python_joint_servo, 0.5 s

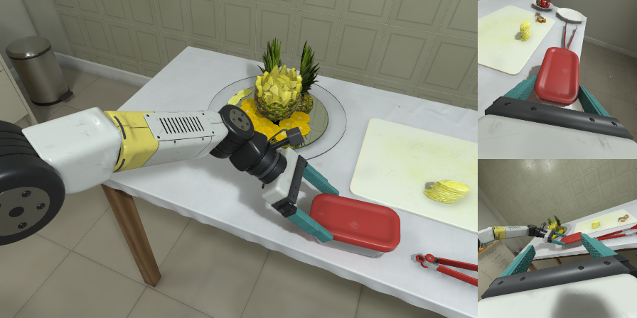R joints 79 30 2 120 76 84 34, 416 -486 268, 91 38 -14, 35 -91 -22, 110. L joints -25 84 -13 39 67 52 82, 771 -326 71, 10 -78 -62, -99 -13 0, 97. Camera 328 -339 649, 63 29 -72, 41 -91 -1
right.servo_j([1.382, 0.523, 0.033, 2.090, 1.331, 1.465, 0.593])
right.gripper.move(0.110)
left.servo_j([-0.441, 1.460, -0.227, 0.673, 1.173, 0.903, 1.424])
left.gripper.move(0.097)

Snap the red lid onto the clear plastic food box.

left.servo_j([-0.438, 1.475, -0.225, 0.661, 1.172, 0.902, 1.422])
left.gripper.move(0.110)
